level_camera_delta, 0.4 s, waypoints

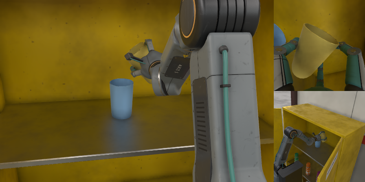R 42 240 935, -17 1 98, 78 -61 14, 88, tips 0 -64 146, 38 27 146, -37 26 146. Camera 459, 1 37 93, 100 -2 0

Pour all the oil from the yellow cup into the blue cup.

R497511500507499467485t500516501i494487499m507491499
